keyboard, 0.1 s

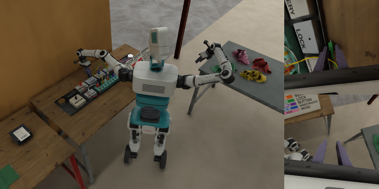R 546 1159 1551, -23 87 44, 89 1 46, 31. L -448 1477 1658, 27 94 -22, -72 35 60, 23. Base. Camera 1496, 3 72 70, 100 -5 0

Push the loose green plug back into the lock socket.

L> x23
